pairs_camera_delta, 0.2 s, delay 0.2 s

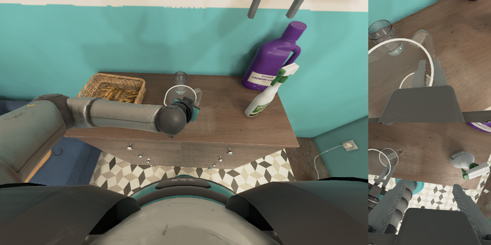R 201 -254 278, 0 48 88, 100 -1 1, 80. L 40 -78 490, 30 -32 90, 89 44 -14, 10. Camera 538, 0 -48 -88

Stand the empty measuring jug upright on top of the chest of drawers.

R: position x=+0 y=+0 z=+0 | L: position x=+0 y=+5 z=+8 rotation rx=+0.0 ry=-0.4 rz=+0.1 grip=-10
